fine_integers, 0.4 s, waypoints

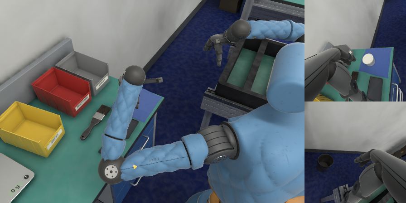R 530 18 279, 0 0 -100, 100 0 0, 96, tips 17 -13 122, 29 106 124, 6 107 125, -18 107 121. L 416 429 243, 0 0 -100, -100 0 0, 96, tips 17 13 122, 29 -106 123, 6 -107 125, -18 -107 121. Camera -278 590 978, 64 -23 -73, -30 -95 3
52958,1759,27939,-22215,-22213,23,9600,1683,-1259,12197,2905,10593,12350,560,10686,12460,-1797,10676,12109,41624,42921,24348,22210,-22201,-1,9600,1684,1262,12196,2906,-10596,12349,560,-10689,12459,-1799,-10703,12099

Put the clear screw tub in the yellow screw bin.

53041,1707,27132,-22215,-22213,23,9600,1683,-1259,12197,2905,10593,12350,560,10686,12460,-1797,10676,12109,41660,42916,23547,22210,-22201,-1,9600,1684,1262,12196,2906,-10596,12349,560,-10689,12459,-1799,-10703,12099
